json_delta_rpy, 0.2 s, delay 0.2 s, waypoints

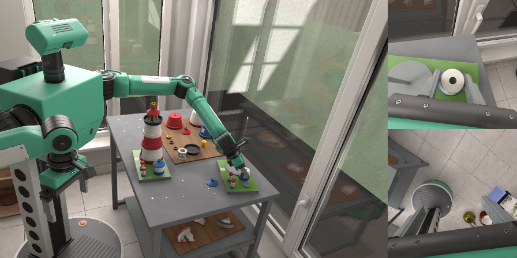R 412 -359 357, 0 0 -100, 0 -100 0, 110. L 776 392 80, 56 27 -78, 43 -90 0, 46. Base. Camera 874 -805 945, -27 83 -50, 93 36 11

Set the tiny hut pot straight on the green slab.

{"right": {"position": {"x": 0.4, "y": -0.6, "z": -0.3}}, "left": {"position": {"x": 5.1, "y": -5.5, "z": 0.9}, "rotation": {"roll": 0.0, "pitch": 0.1, "yaw": -8.0}, "grip": 0.35}, "base": {"forward": -0.1, "left": 0.0, "turn_left": 0.0}}
